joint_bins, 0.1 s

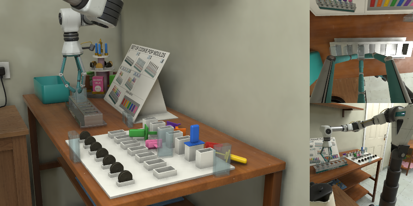R joints 62 40 -68 73 -114 88 33, 601 -235 100, 1 -4 -100, -100 6 -1, 16, tips 0 -18 199, 15 8 199, -8 4 197. Torso joints 525. Base. Camera -843 -681 419, 97 8 -25, 8 -100 0

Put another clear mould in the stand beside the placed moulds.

128 128 128 127 128 128 128 2 128 125 129 131 132 130 127 128 128 128 128 128 128
